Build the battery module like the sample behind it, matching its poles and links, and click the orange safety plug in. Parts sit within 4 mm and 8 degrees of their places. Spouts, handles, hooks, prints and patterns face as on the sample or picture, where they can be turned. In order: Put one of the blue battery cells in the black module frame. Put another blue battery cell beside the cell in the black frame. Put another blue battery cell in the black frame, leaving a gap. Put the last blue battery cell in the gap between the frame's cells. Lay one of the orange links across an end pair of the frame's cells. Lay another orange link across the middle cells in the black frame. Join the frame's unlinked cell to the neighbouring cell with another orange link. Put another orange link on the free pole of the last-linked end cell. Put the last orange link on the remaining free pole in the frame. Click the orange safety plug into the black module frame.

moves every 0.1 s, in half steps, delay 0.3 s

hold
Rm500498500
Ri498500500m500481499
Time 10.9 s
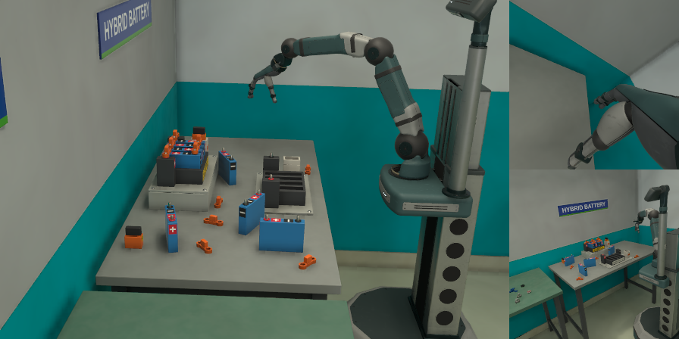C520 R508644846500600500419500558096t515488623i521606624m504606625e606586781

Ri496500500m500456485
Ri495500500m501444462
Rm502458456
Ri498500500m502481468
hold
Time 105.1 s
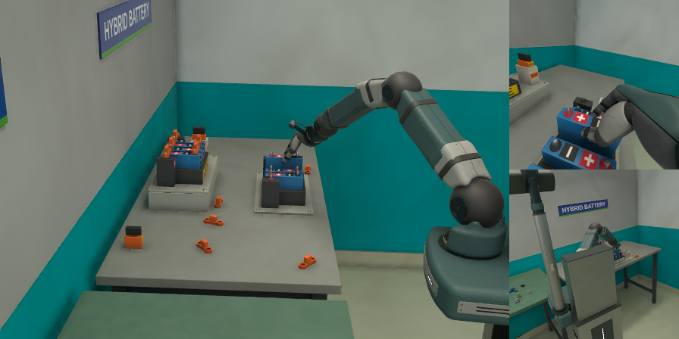C520 R526668733447584512509491599011t516528624i515563626m507545563e591585629

R501512498
R501508498
R501506498
R501504498
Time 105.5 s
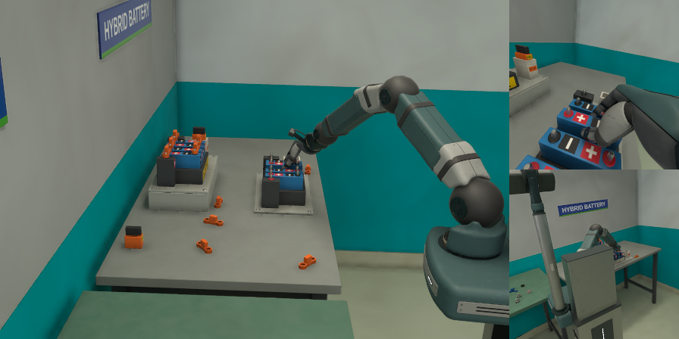C520 R526674733447584512509491599011t515528624i515563626m507545563e590588631

hold
R499502497500500500500
hold
hold
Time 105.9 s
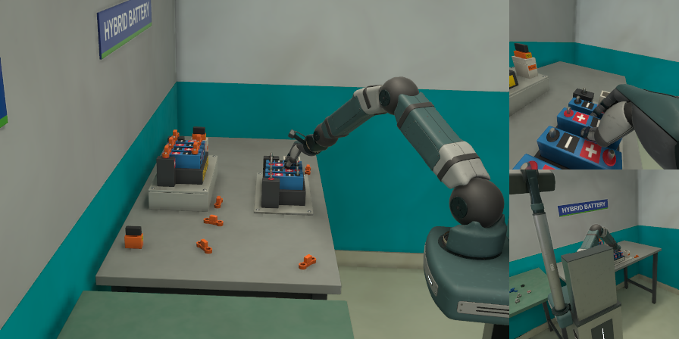C520 R526675733447584512509491599011t516528624i515563626m507545563e590589631

R501504498t502525491i505473489
R501502498t501510498i502489497
Rt500499500i500501500
Rt500497500i500503500
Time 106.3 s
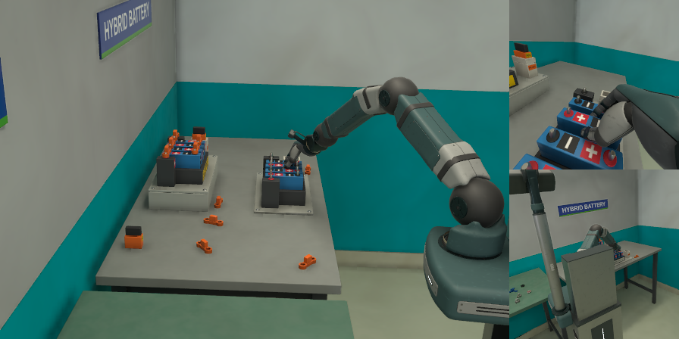C520 R526675733447584512509492599011t516528624i515563626m507545563e590589631

Rt500495500i500504500
Rt500493500i500505499m500500503
Rt500492500i500504499m500499507
Ri500504499m499500506
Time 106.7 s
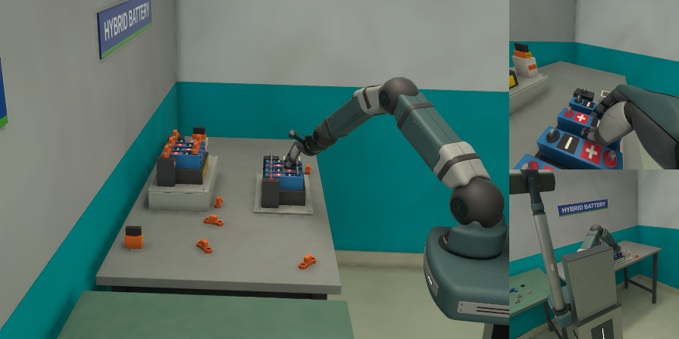C520 R526675733447584512509492599013t515528624i515566626m507545563e590589631

Rt500491500i500505499m499499507
Rt500490501i500505500
Rt500489501m500499504
Rt500494501i499507501m500500503
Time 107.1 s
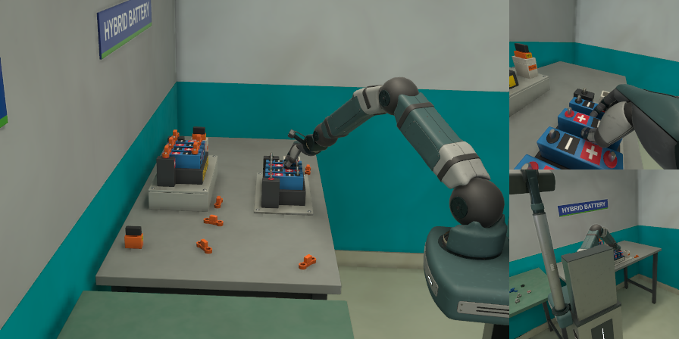C520 R526675733447584512509492599012t515528624i515566625m507544568e590589631

R502504497t500503500i500499500m500500501
R502496497t501509498i501493499m500500497
R502486497t501511497i501490498
R501464494t501508498i501492498m500500497
R499442486499498497500t502509498i501490498m500500497
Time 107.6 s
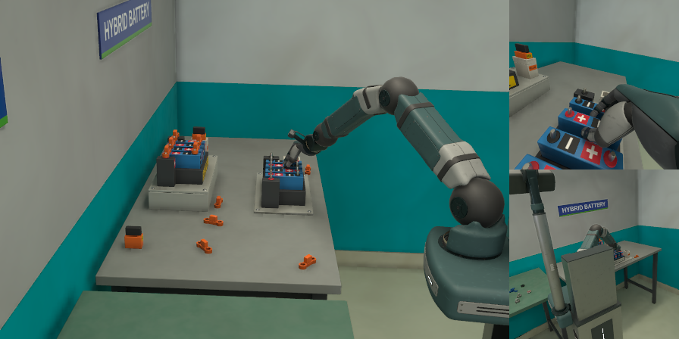C520 R526675733447584512509492599012t515529624i516568624m506544574e590589631

R490436454495492492500t503516496i502484496m500500497
R483448424494486487500t503518495i502483495m500500497
R478474401491482483500t499492502i499502501m500500506
R475488394490478482500t498485504
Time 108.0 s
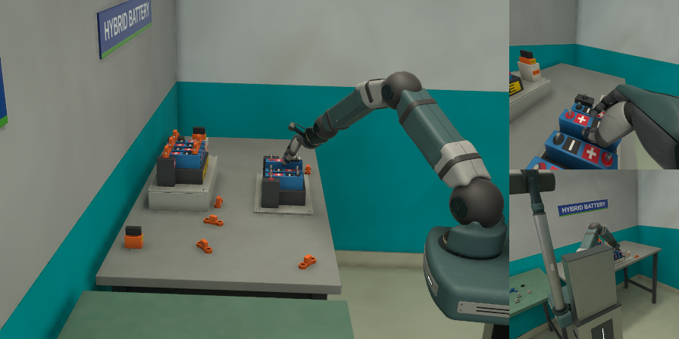C520 R526667730448585511508492599010t515531623i516567625m506544569e591585629

R477494391488478481500i498511503
R486496422491484488500
R494500464
hold
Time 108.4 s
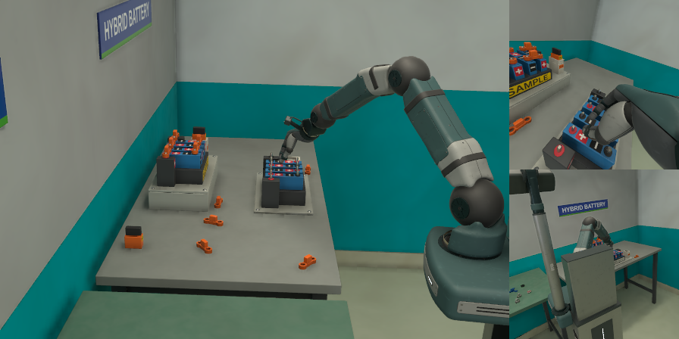C520 R522661710457590499493498600008t515531624i516564625m506543573e591574618

hold
hold
R498504480499496497500
R497508458497490493500
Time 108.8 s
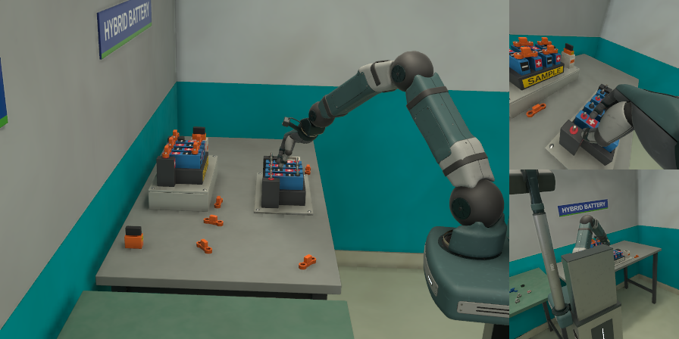C520 R521661703461592495489501599013t515527625i515566625m506544574e592570614

R495512427494484487500
R494518405491480483500
R496522395490478482500
R498522394490476482500
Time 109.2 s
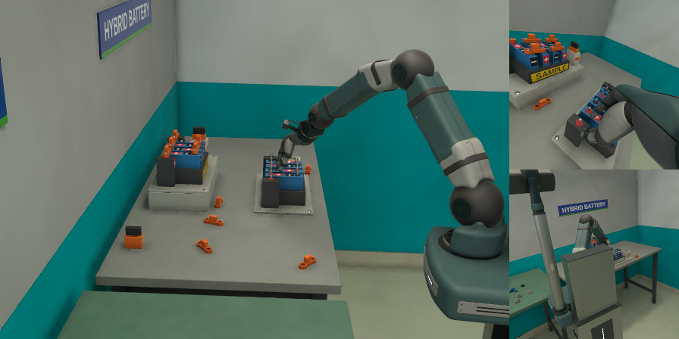C520 R520662698463593493485502599013t515527625i515566625m506544574e592569612

R504522393491474483500
R507522392490474482500
R511524392491474480500
R513524396491474480500
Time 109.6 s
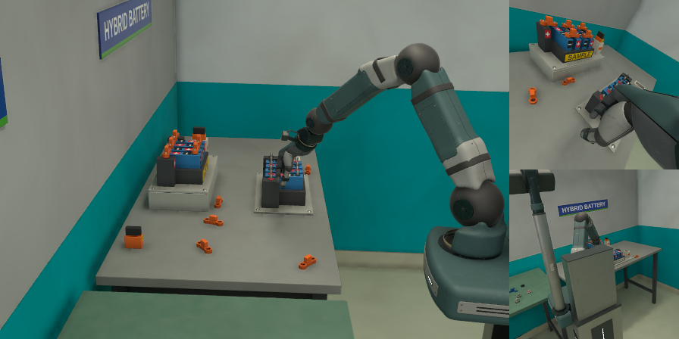C520 R520667674479596480468512594013t515527625i515566625m506544574e592564604

R519524395491474480500
R522524394491472480500
R527524397491472480500
R531526397491472480500
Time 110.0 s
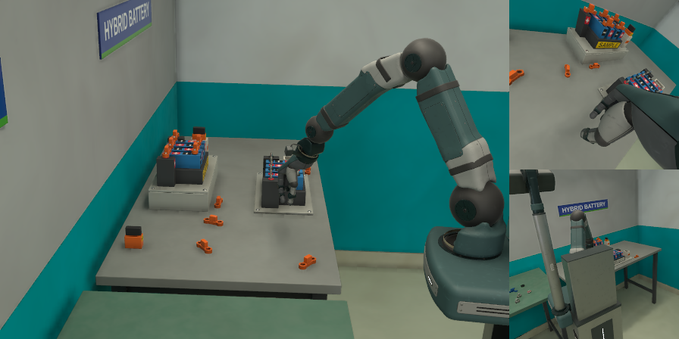C520 R524672651496596472453523585013t515527625i515566625m506544574e593560597

R536526401491472480500
R538524406491472480500
R532520424493476484500
R522516448495484490500
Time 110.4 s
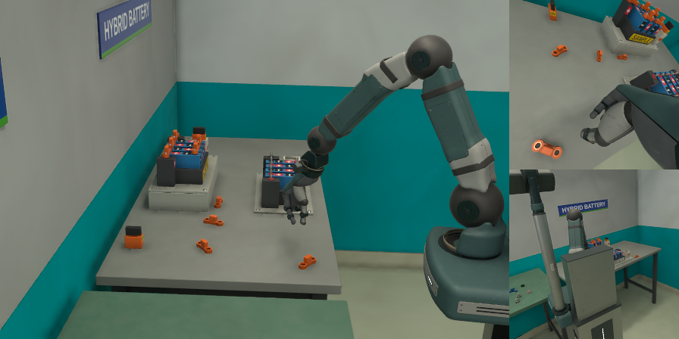C520 R532677629516593467441536572013t515527625i515566625m506544574e594557590

R511512474497492493500
R503512490
hold
hold
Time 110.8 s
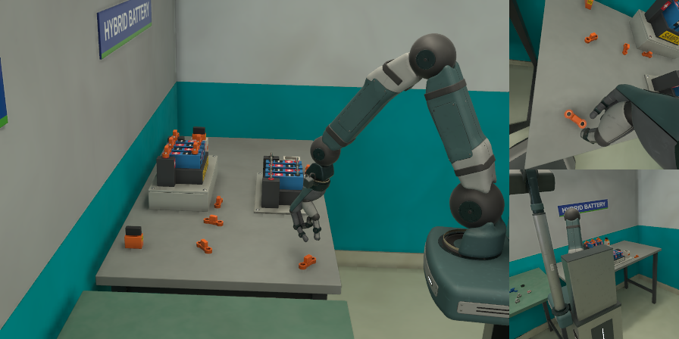C520 R538681615530589467434545561013t515527625i515566625m506544574e595556586

hold
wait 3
R496516495500498500500
R489532491500496500500
R487540490500496500500
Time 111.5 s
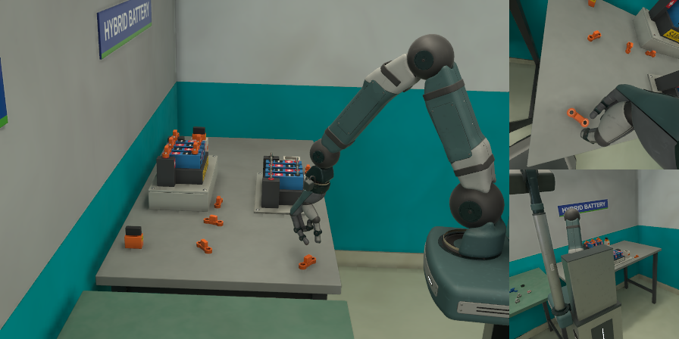C520 R539682615531589466434545560013t515527625i515566625m506544574e594556586

R490540489
R495534492500498500500
R498526496t500506500i500496500
R500518500
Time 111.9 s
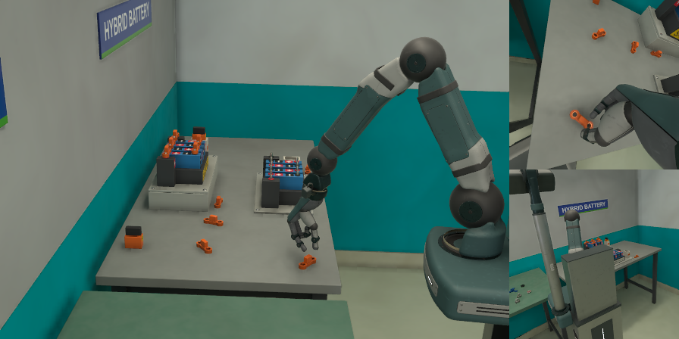C520 R537688613532589467433546559013t515527625i515566625m506544574e589559588

R499512502t500506500i500496500
Rt500505500i500495500
Rt500502499i500499500
Rt501506498i501496499m500500498
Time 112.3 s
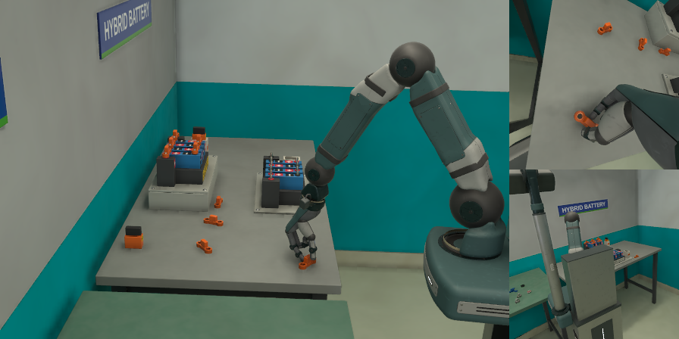C520 R536694612532589467433546558008t515531625i515564625m506544574e585561590

Rt501509497i501492497m500500497
hold
Rt500508498i501492498m500500497
Rm500500497
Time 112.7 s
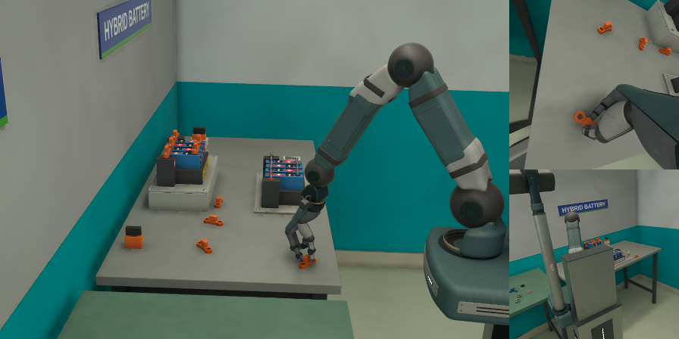C520 R536694612532589467433546558005t515533625i515562626m506544574e584562590

R501496498m500500497
R501490498t501508498m500500497
R503480499502498501500
R504470500502498504500t501507498i501493498m500500497
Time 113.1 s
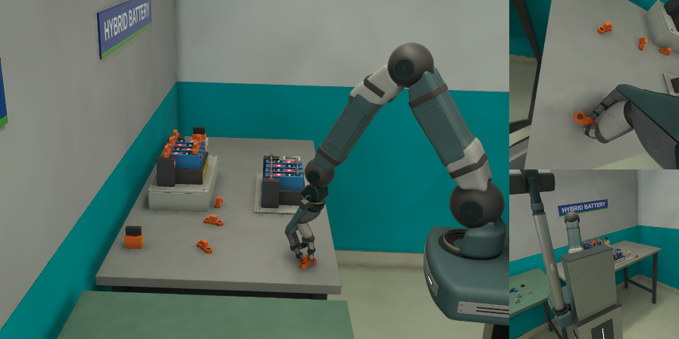C520 R536694612532589467433546558003t515535624i516561625m506544570e584562590

R509456501505494508500
R515444502508490510500i501492498m500500497
R520430502513488513500
R525418501516484516500t501507498m500500497
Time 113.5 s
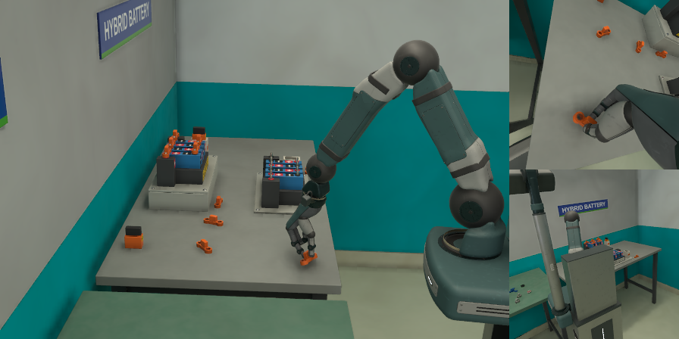C520 R537690612531590468432544558000t515536624i516560625m507544567e588559588

R528414500517484518500
R528416500519484516500
R521432501514486511500
R516452500510490506500
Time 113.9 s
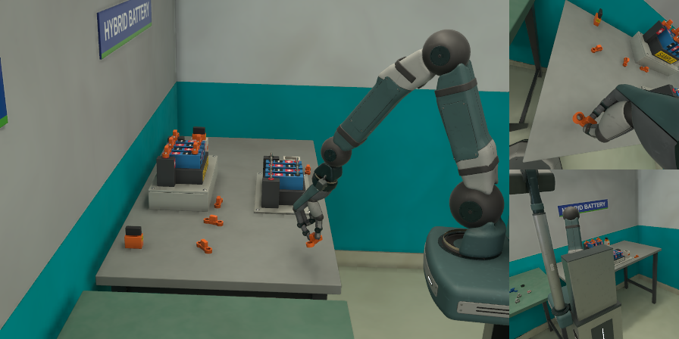C520 R540676613524595479423532555000t515536624i516559625m507544564e603552580

R506476501505496503500
R502494501
hold
hold
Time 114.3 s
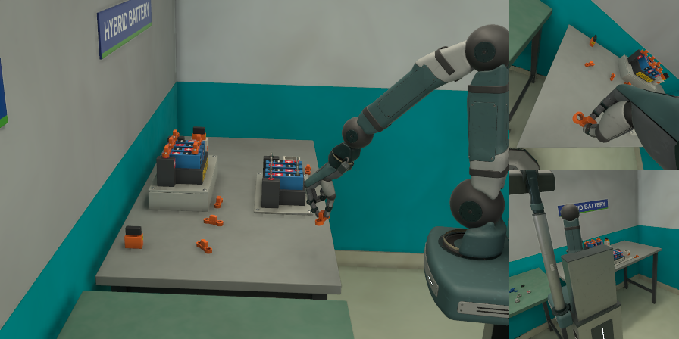C520 R545661614517598493415518550000t515536624i516559625m507544563e620549570

hold
hold
B500500501
B500500506
B500500513
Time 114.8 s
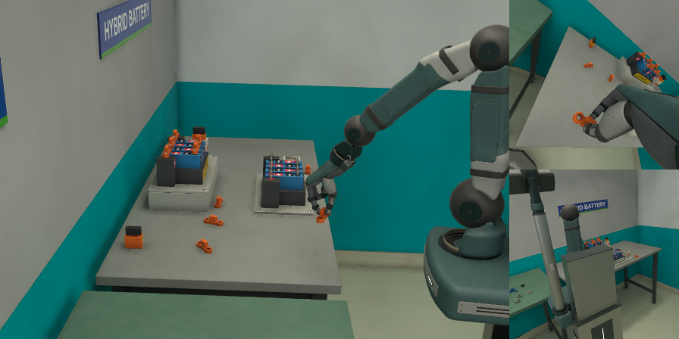C520 R545661614516598493415518550000t515536624i516559625m507544563e621548569

B500500520
B500500526
B500500532
B500500538
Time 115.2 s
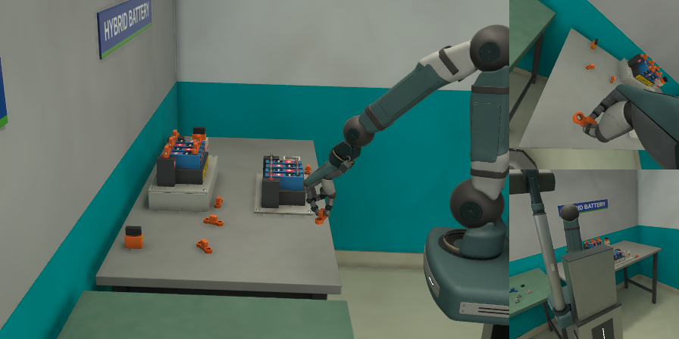C520 R544661611517598493414518548000t515536624i516559625m507544563e621548569

B500500544
R501500498 B500500549
B500500554
Ri502491497m500501500 B500500560
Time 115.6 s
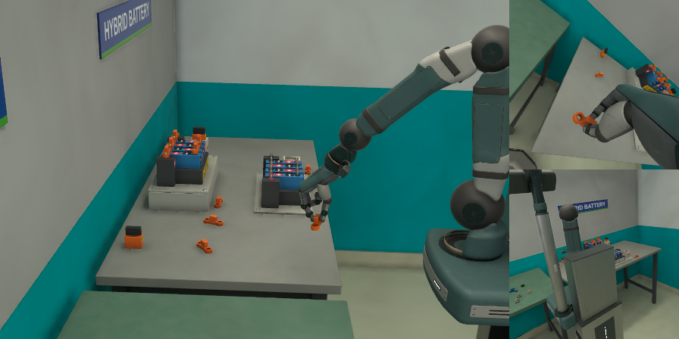C520 R540661602517598495409518539000t515536624i516559625m507544563e620548567

R498498499 B500500564
B500500568
B500500572
B500500576
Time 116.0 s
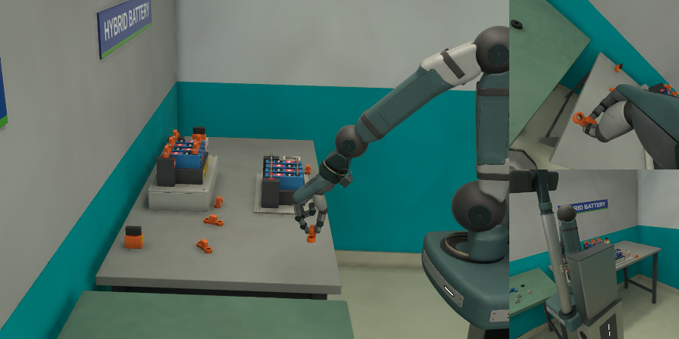C520 R536661587518598498405518525000t515536624i516559625m507544563e620548564

B500500579
B500500581
B500500583
R501500498 B500500585
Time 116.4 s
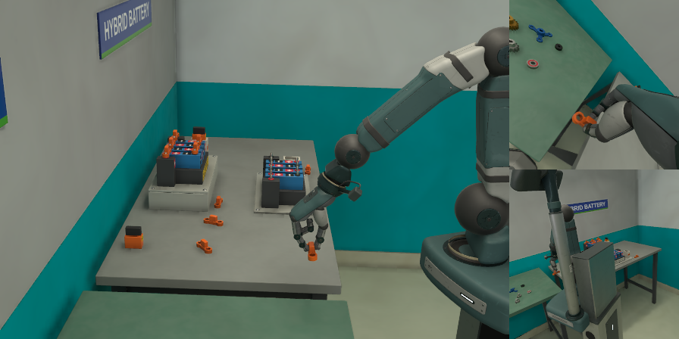C520 R533661561518598502402518501001t515536624i516559625m507545563e621548560

B500500587
B500500587
R500500500 B500500586
B500500586
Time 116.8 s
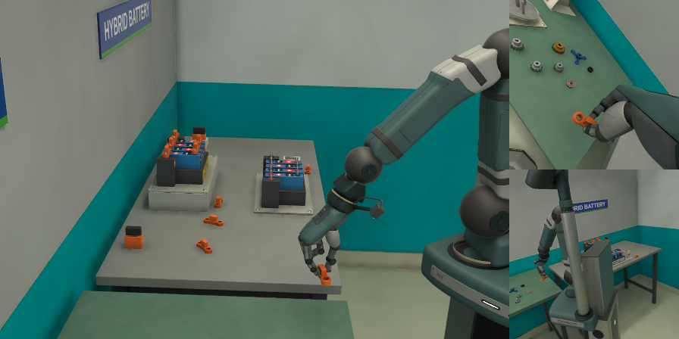C520 R538661535517598506404518477001t515536624i516559625m507545563e623548556

B500500585
B500500583
B500500581
B500500579
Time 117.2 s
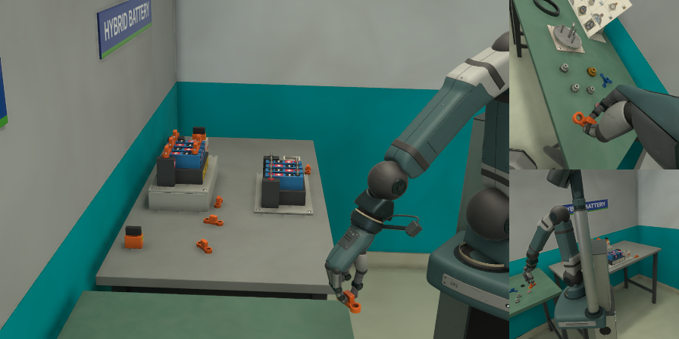C520 R549661510515598510413518453001t515536624i516559625m507545563e626548552

B500500575
B500500572
R500500500 B500500568
B500500564
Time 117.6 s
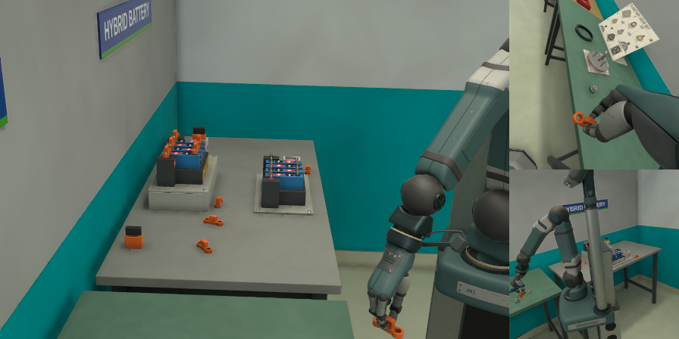C520 R564661490512598514427518434001t515536624i516559625m507545563e629548549

Rt502507498 B500500559
B500500554
B500500549
B500500543
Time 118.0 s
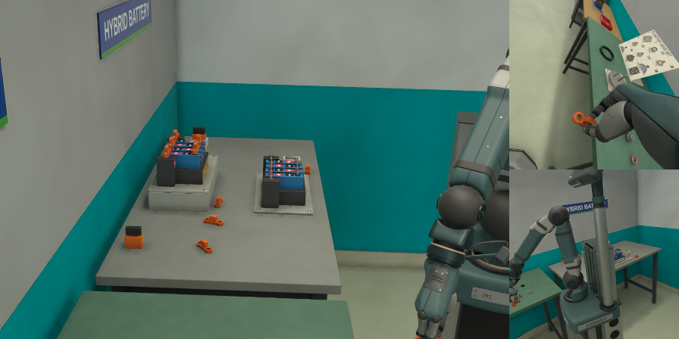C520 R581661477509598516442518421001t515536624i516559625m507545563e632548548

R500500500 B500500537
B500500531
B500500525
B500500518
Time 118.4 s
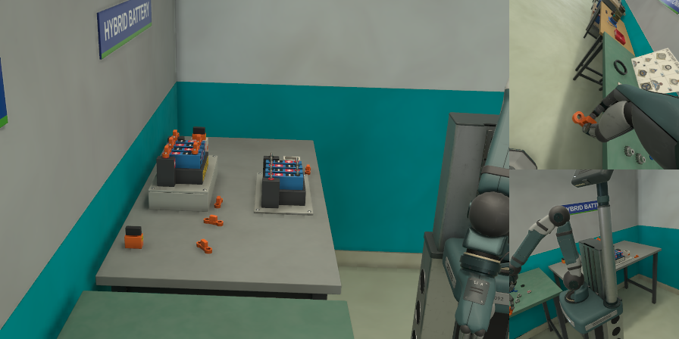C520 R592661470507598517452518414001t516536624i517559625m507545563e635548547

B500500512
R497500501 B500500506
hold
hold
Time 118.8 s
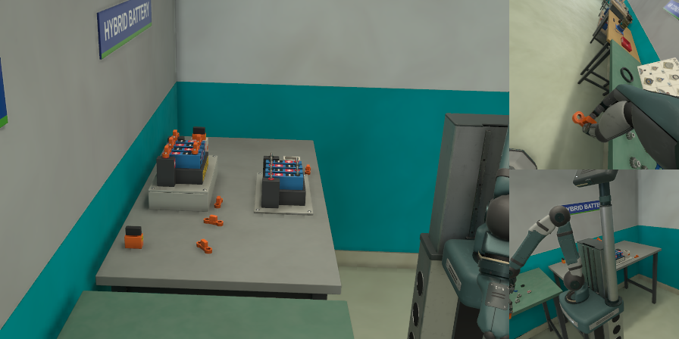C520 R600661467505598517460518410001t516536624i517559625m507545563e636548547

hold
B499500500
B495500500
B488500500
B480500500
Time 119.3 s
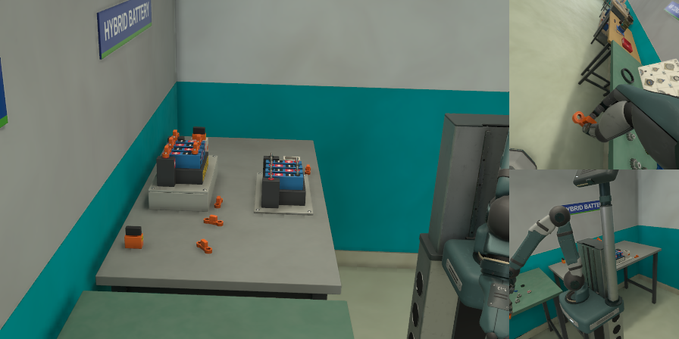C520 R601661466505598517460518410001t516536624i517559625m507545563e637548547

B472500501
B466500501
B459500501
B454500501
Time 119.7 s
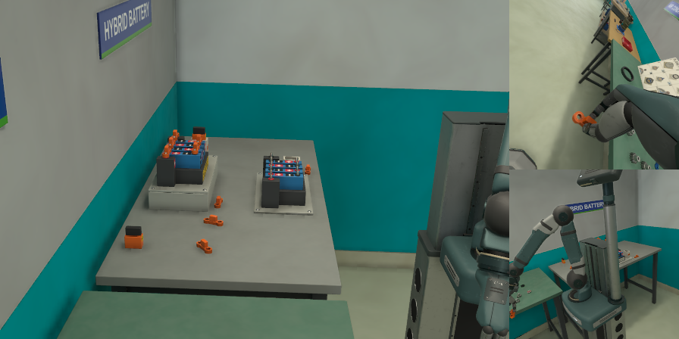C520 R601661473505598517460518410001t516536624i517559625m507545563e637548551

B448500501
B443500501
B438500501
B434500501
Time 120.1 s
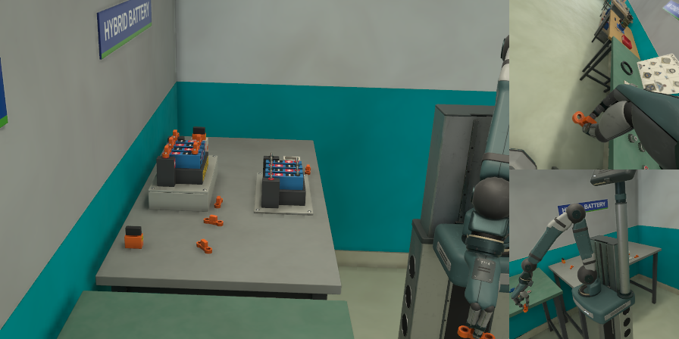C520 R602661488505598517460518410001t516536624i517559625m507545563e637548568

B432500501
B429500501
B428500501
B428500501
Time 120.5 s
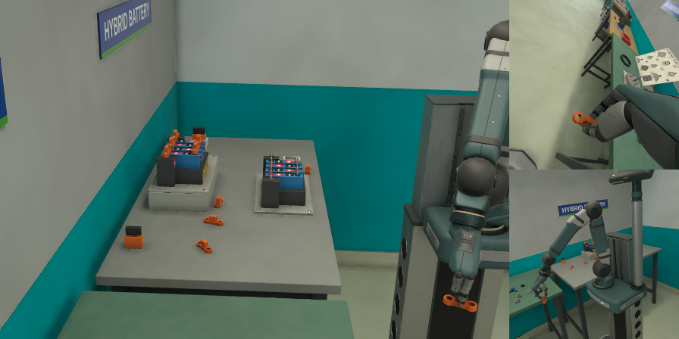C520 R602661518505598517461518410001t516536624i517559625m507545563e638548594

B427500501
B428500501
B430500501
B432500501
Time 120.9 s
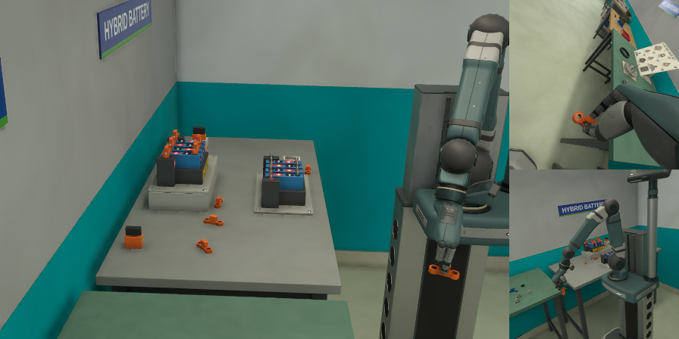C520 R603661549505598517461518410001t516536624i517559625m507545563e639548625

B435500501
B439500501
B443500501
B447500501
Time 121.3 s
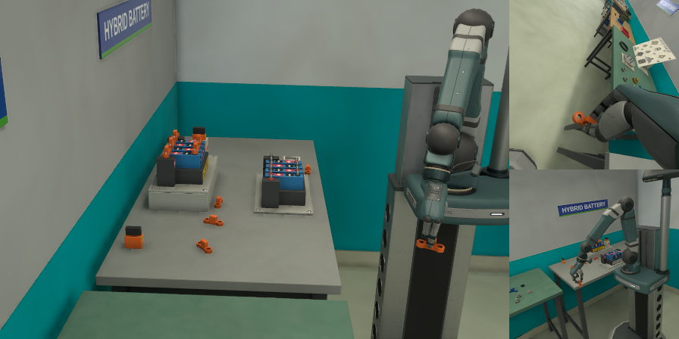C520 R604661579505598517461518410001t516536624i517559625m507545563e639548656

B453500501
B459500501
B466500501
B473500500
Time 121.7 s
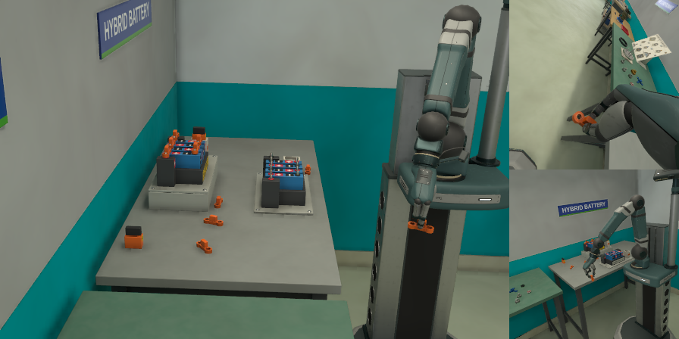C520 R605661600505598517461518409001t516536624i517559625m507545563e640548681

B480500500
B487500500
hold
B499500492
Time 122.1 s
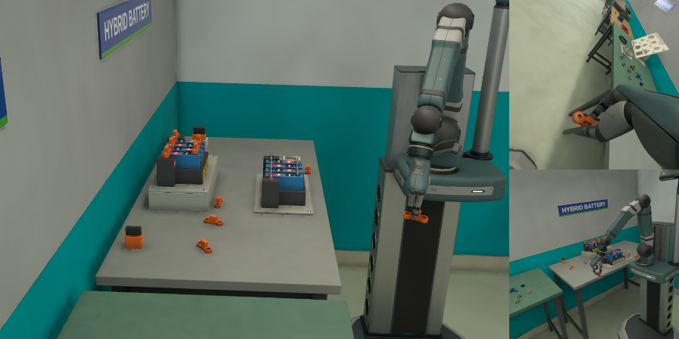C520 R605661616505598517461518409001t516536624i517559625m507545563e640548696

B500500477
R497500501 B500500459
B500500445
B500500437
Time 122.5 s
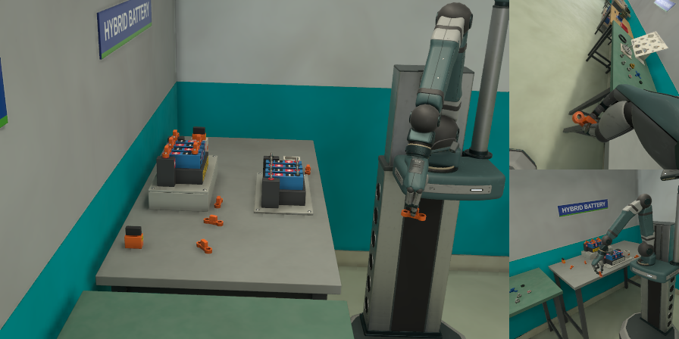C520 R604661619505598517460518410001t516536624i517559625m507545563e640548699

R500500500 B500500432
B500500433
B500500438
B500500448
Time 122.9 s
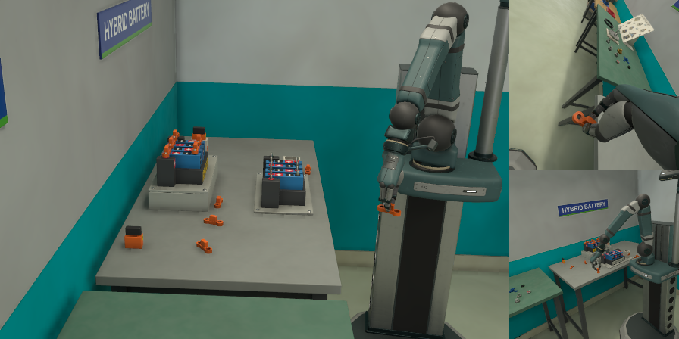C520 R588661627508598516446518418001t516536624i517559625m507545563e637548700

B500500462
B500500480
hold
R503500499
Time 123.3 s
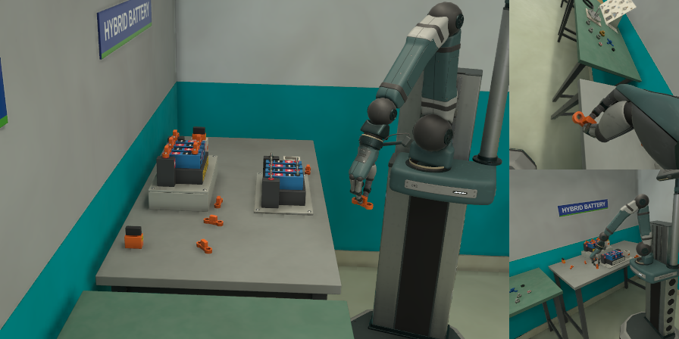C520 R573661637510598515432518428001t516536624i517559625m507545563e634548701

hold
R500498500
hold
hold
